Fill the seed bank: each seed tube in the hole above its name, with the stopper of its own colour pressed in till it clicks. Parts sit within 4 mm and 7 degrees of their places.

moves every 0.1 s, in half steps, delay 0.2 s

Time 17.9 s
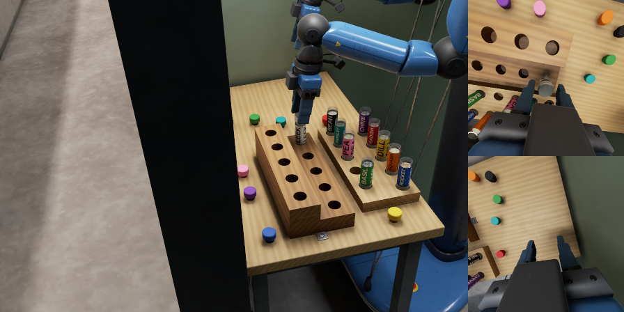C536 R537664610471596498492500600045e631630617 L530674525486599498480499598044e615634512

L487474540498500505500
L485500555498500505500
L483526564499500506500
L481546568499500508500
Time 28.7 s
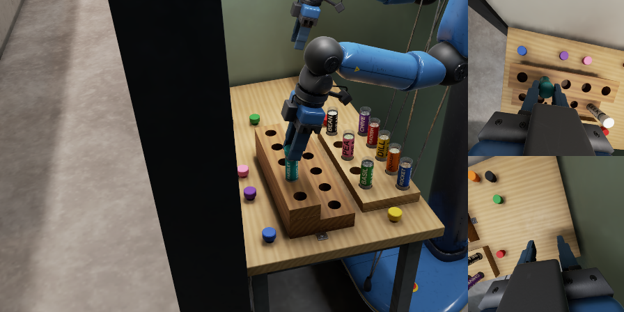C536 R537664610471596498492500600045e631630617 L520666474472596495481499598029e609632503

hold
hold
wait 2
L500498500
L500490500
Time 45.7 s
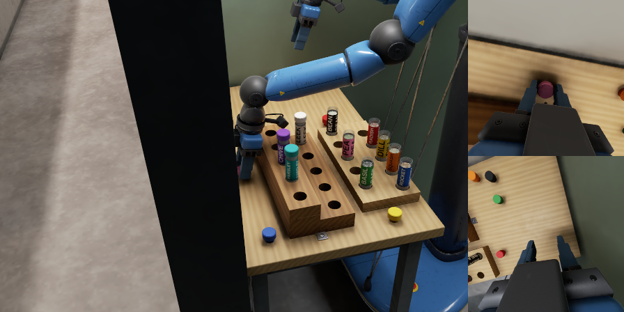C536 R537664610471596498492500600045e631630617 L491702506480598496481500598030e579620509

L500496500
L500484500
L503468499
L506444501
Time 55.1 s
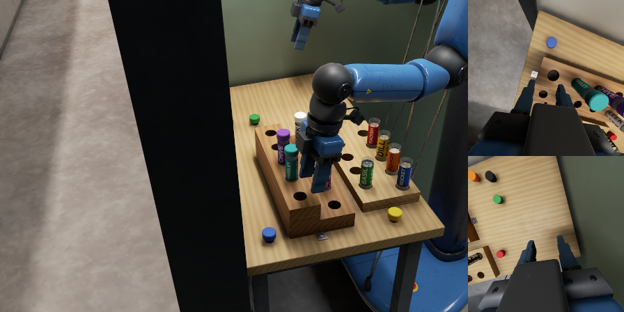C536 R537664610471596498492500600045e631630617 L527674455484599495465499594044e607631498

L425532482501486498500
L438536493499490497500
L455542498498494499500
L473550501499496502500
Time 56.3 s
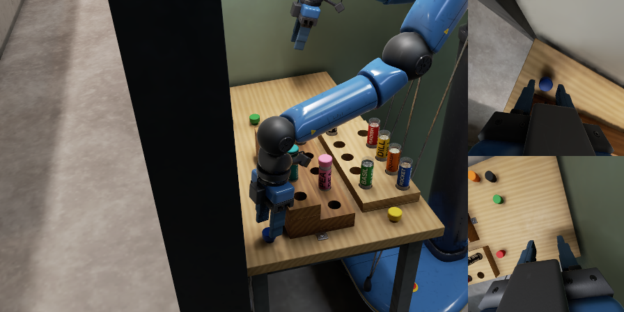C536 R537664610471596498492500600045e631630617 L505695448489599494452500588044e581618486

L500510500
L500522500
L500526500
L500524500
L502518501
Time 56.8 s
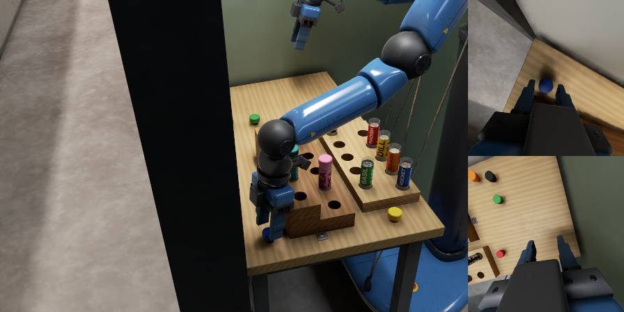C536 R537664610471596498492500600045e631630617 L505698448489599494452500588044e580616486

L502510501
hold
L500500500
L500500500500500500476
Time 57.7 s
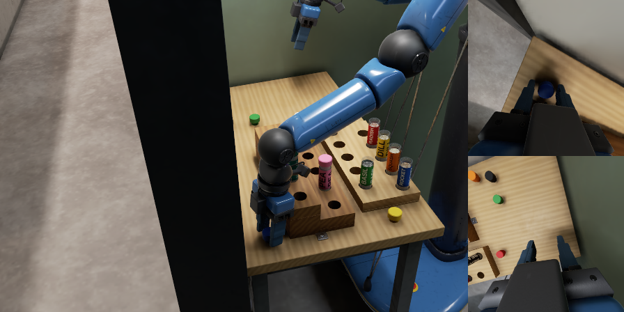C536 R537664610471596498492500600045e631630617 L505702448489599494452500588037e579616485

L500496500
L500482500
L500464500
L500438500
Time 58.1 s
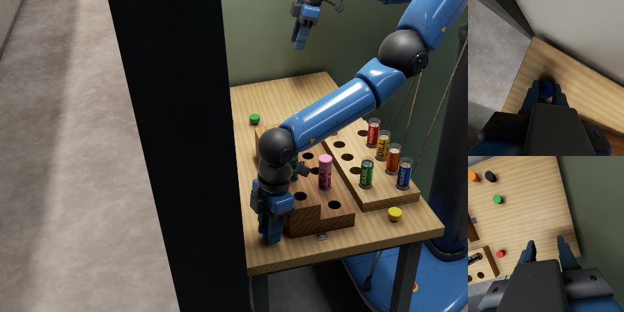C536 R537664610471596498492500600045e631630617 L505700448489599494452500588029e579616485

L504420502
L509420504500498500500
L520434509500494500500
L537452514501490498500
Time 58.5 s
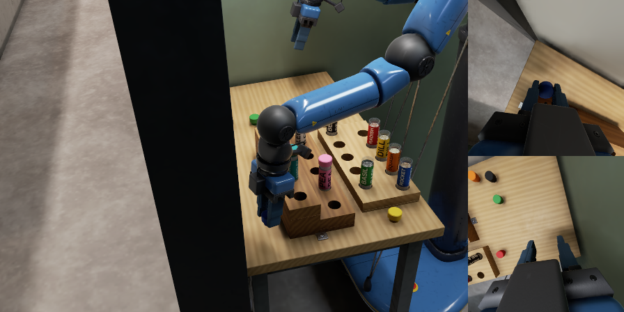C536 R537664610471596498492500600045e631630617 L506687448489599494452500588029e583619487

L555468520501486498500
L577478529500480500500
L596484535500474500500
L603486538501472498500
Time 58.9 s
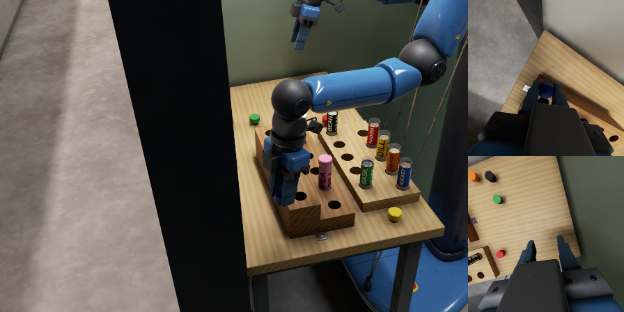C536 R537664610471596498492500600045e631630617 L515677452489599493444500583029e591624491

L603486538501472498500
L603486538501472498500
L603488538501472498500
L603488538500472500500
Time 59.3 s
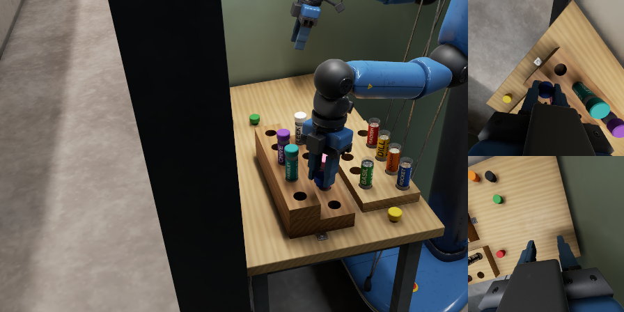C536 R537664610471596498492500600045e631630617 L538673461491599491428500570029e610632500

L603486538500472500500
L605486539501472498500
L603488538501472498500
L595488537501474498500
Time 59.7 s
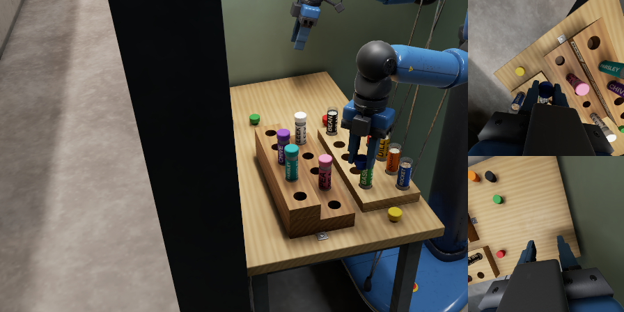C536 R537664610471596498492500600045e631630617 L564670470493599489414499551029e635634514

L584492532501478498500
L566508524500482500500
L547524518500486500500
L526528509
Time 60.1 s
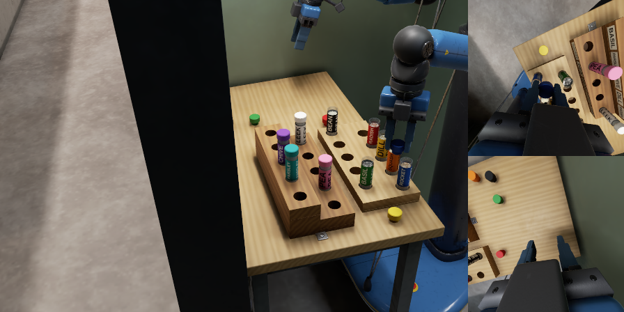C536 R537664610471596498492500600045e631630617 L581668477495599489407499536029e648632522

L510526502
L500518500
L500510500
L500502500
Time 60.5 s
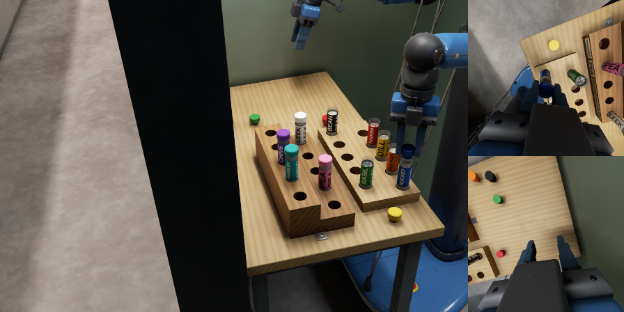C536 R537664610471596498492500600045e631630617 L586674479496599489405500532029e655629527

hold
hold
hold
L498504499
L499508497
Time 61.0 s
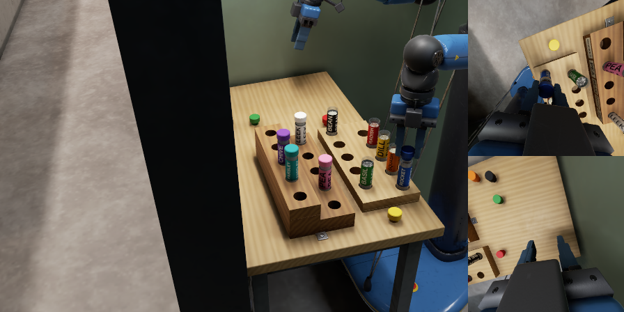C536 R537664610471596498492500600045e631630617 L586675479496599489405500532029e655629527

L501512498
L500514500
L500520500
L502522501
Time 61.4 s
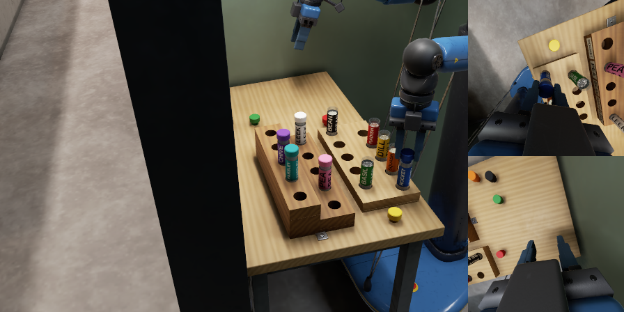C536 R537664610471596498492500600045e631630617 L586677478496599489405500532029e655629527

L502522501
L500528500
L500530500
hold
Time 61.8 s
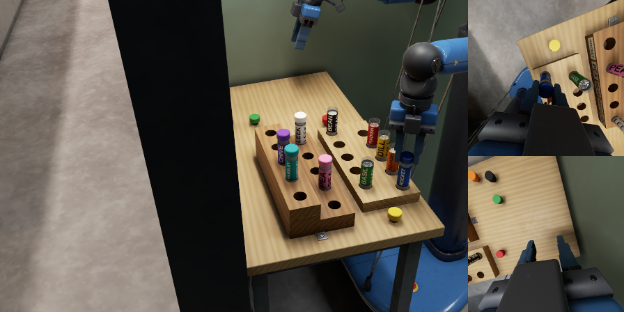C536 R537664610470595497492500600045e631630617 L586679478495599488405499532029e656628527

hold
hold
L502500501
L502472501
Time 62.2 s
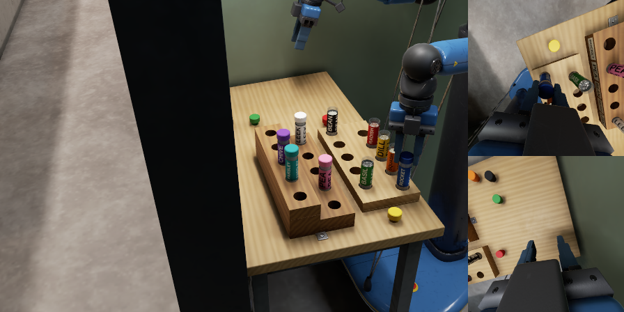C536 R537665610471596497492500600045e631630617 L585679478495599487405499532029e656629527

L499446497
L498436495
L490446483
L478462466
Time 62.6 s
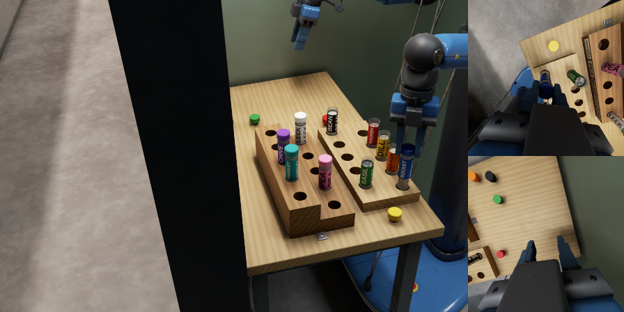C536 R537664610471596498492500600045e631631617 L585670478495599489405499532029e654629526

L460478447
L443490436
L427494438
L415492450
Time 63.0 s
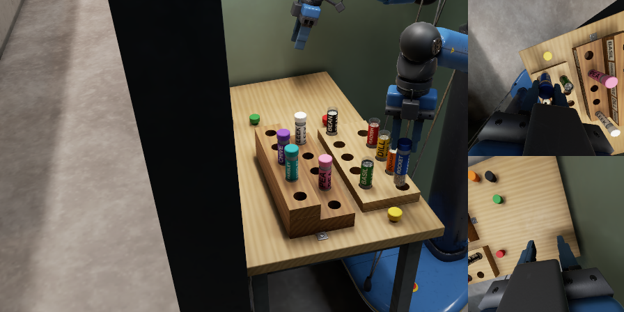C536 R537664610470596498492500600045e631630617 L579664469496599489405499532029e644632522

L409490469499500502500
L407490488
L413494504
L425500513
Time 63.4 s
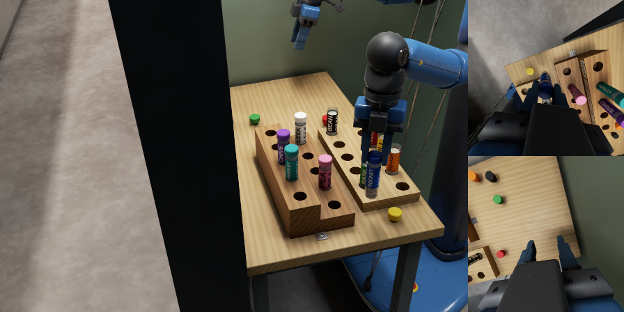C536 R537664610471596498492500600045e631630617 L557663459496599489405500532029e622634506

L444514513
L463526510501500503500
L482528507
L495520502
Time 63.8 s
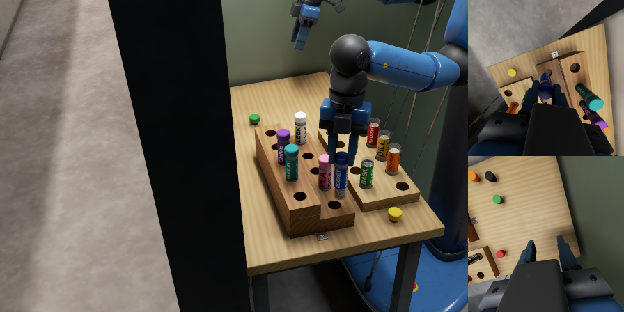C536 R537664610471596498492500600045e631630617 L545664462496599489405499532029e615633503

L502512501
L502506501
hold
hold
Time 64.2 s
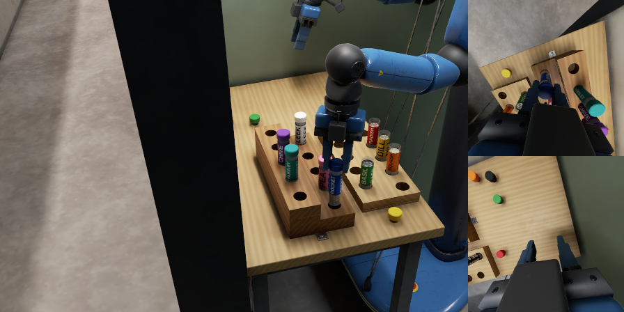C536 R537664610471596498492500600045e631630617 L543669462495599489405498532029e615633503

L500504500498500499500
L502510501
L502514501
L501516503
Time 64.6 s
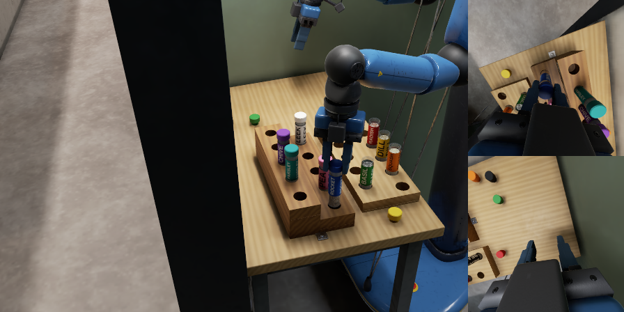C536 R537664610471596498492500600045e631630617 L543670462495599488405499532029e615633504

L499522502
L500530500
L500528500
L500520500
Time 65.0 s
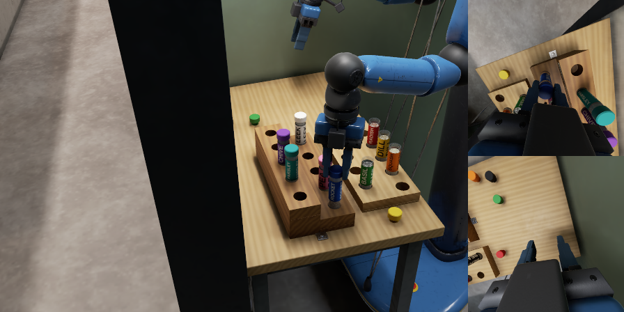C536 R537664610471596498492500600045e631630617 L543675463495599488405499532029e616634504

L500510500
hold
hold
hold
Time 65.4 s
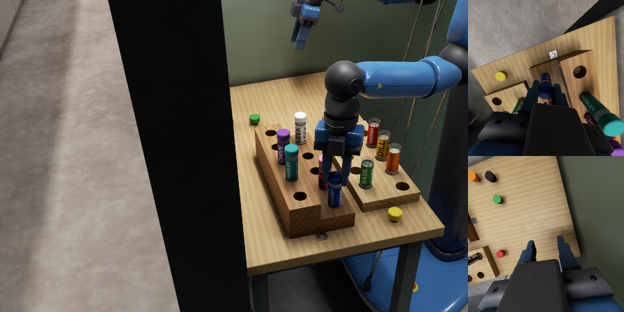C536 R537664610471596498492500600045e631630617 L543678463495599488405499532029e617634504

L500502500500500500515
hold
hold
hold
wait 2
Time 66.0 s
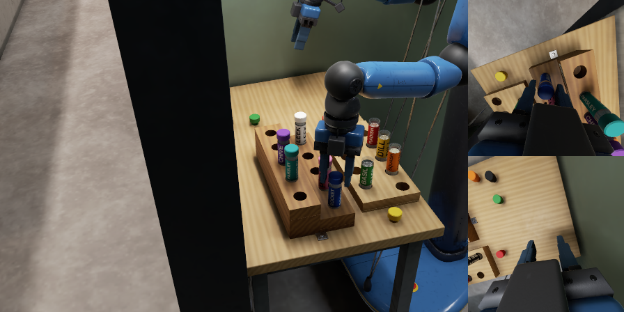C536 R537664610471596498492500600045e631630617 L543678463495599488405499532044e617634504

L500492500
L500476500
L504460500
L509448500500498500500
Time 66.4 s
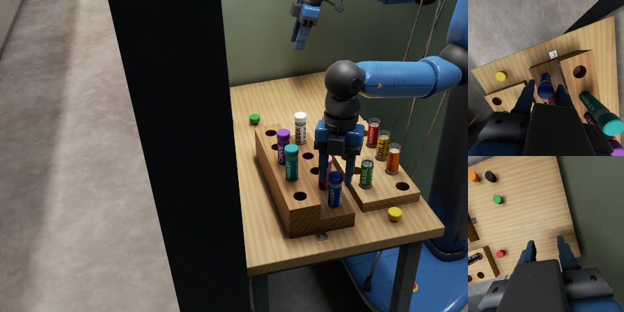C536 R537664610471596498492500600045e631630617 L543676463495599488405499532044e617634504

L521450496498496499500
L539468495498494499500
L555498494497494501500
L564526493496492500500
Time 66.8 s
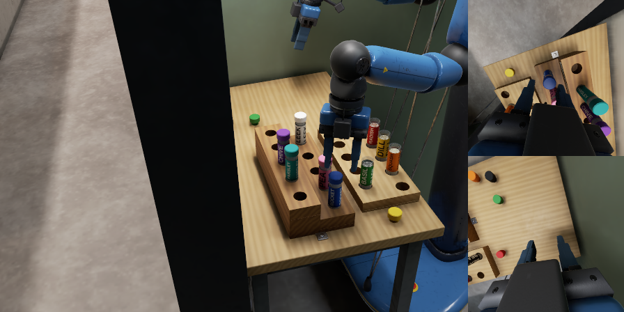C536 R537664610471596498492500600045e631630617 L548666462495599487404499530044e618634505

L564544493496492500500
L558552493496492500500
L558560492496492500500
L561572494496492500500
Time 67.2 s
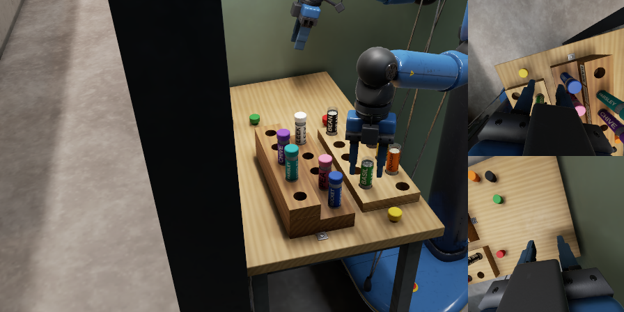C536 R537664610471596498492500600045e631630617 L562674460495599484403499524044e631634511

L559574495496492500500
L551564494497494501500
L535550495498496499500
L516534498
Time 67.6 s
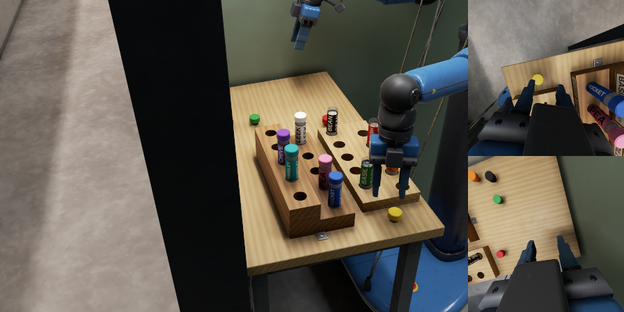C536 R537664610471596498492500600045e631630617 L573688459496598481402499519044e639634518

L504520500
L500510500
L498504499
hold
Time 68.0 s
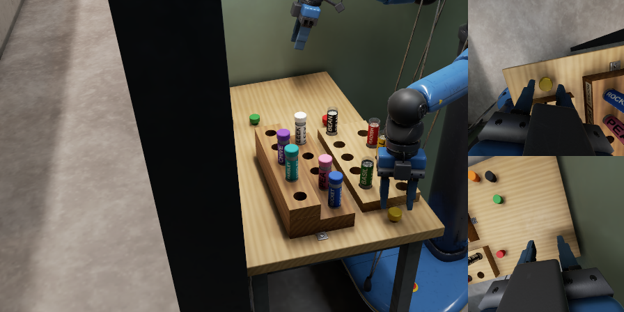C536 R537664610471596498492500600045e631630617 L577695459497598480402500518044e641633520

hold
hold
L500510500
L500522500
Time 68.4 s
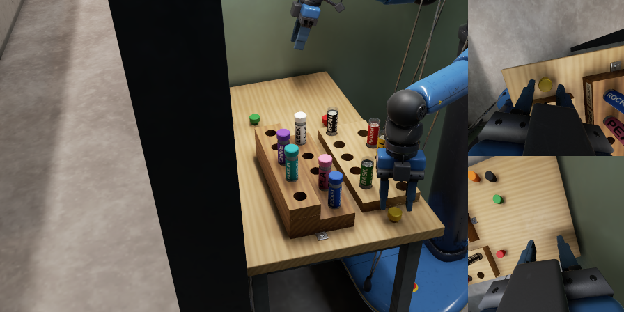C536 R537664610471596498492500600045e631630617 L576696459497598480402500518044e641633520

L500526500
L500524500
L500518500
L500510500
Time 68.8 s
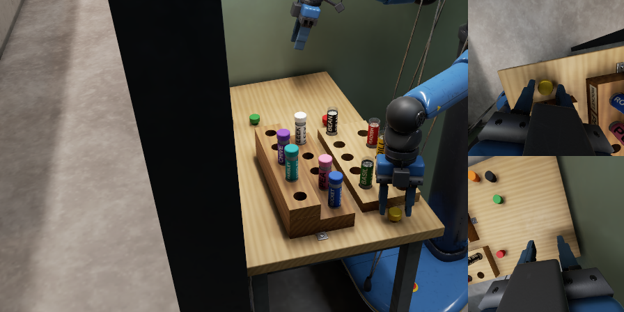C536 R537664610471596498492500600045e631630617 L576700458497598480402500518044e640633520

L500504500
hold
hold
L500500500500500500476
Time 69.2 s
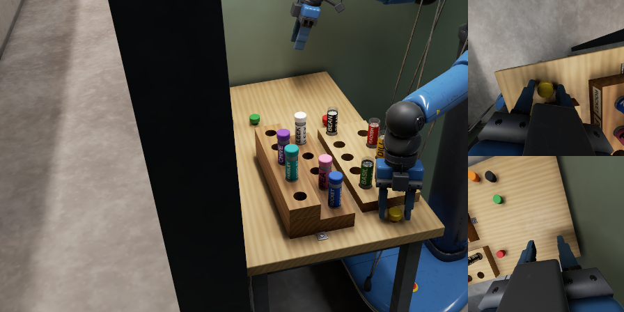C536 R537664610471596498492500600045e631630617 L576702458497598480402500518044e640633520

hold
hold
hold
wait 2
L500496500
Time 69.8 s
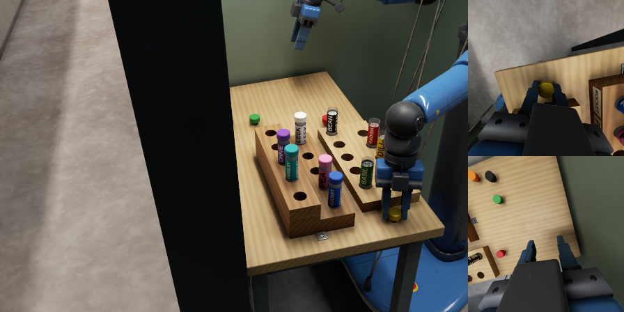C536 R537664610471596498492500600045e631630617 L576702458497598480402500518029e640633520

L500484500
L500470504500502500500
L502456516500510500500
L504448530500520500500
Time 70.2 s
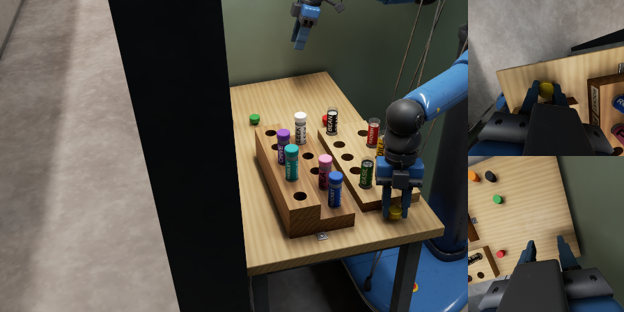C536 R537664610471596498492500600045e631630617 L576700459496598480402500518029e640633520

L503446543500530500500
L503448549500536500500
L504450550500536500500
L504450550500536500500
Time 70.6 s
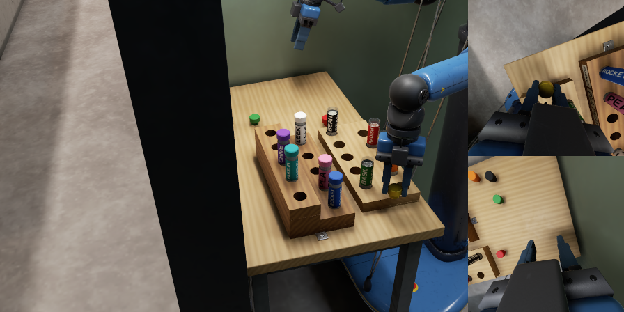C536 R537664610471596498492500600045e631630617 L577689466493598481406500535029e646632522

L503456549500536500500
L503464549502536501500
L504468550503536499500
L504472552501536498500
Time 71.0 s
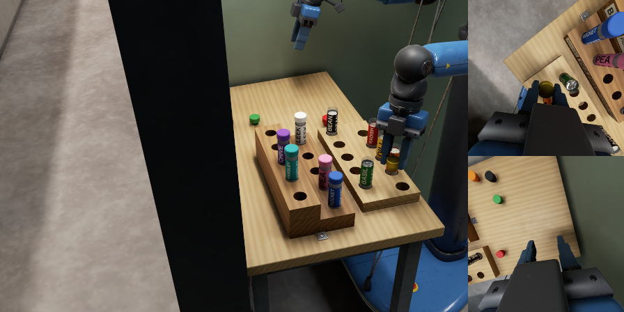C536 R537664610471596498492500600045e631630617 L578678477488598483420500560029e654630524

L504476552500536500500
L504478550500536500500
L504480550500536500500
L502480551502536501500
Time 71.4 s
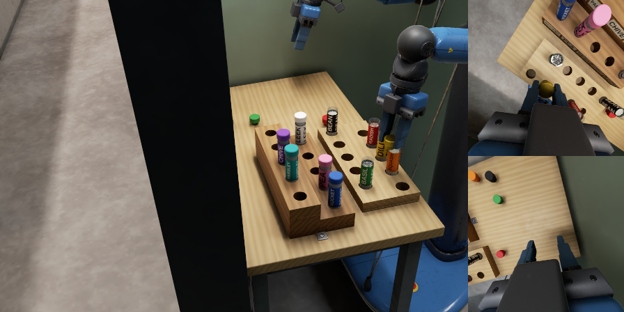C536 R537664610471596498492500600045e631630617 L579672489484598487440501580029e662627522

L504484552502536501500
L504490550500534500500
L504508545500532500500
L503526538500528500500
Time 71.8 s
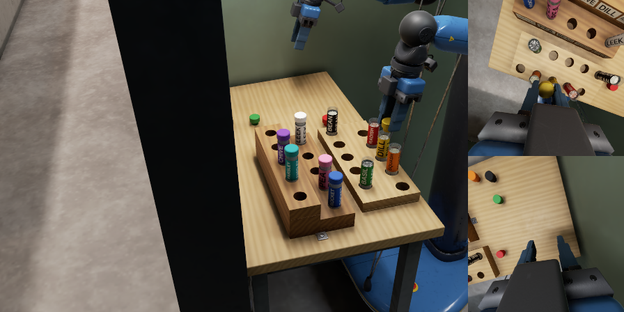C536 R537664610471596498492500600045e631630617 L579668500481598492464501593029e668625517

L501528522500516500500
L501524507503506499500
L499516502
L500508500500500500500
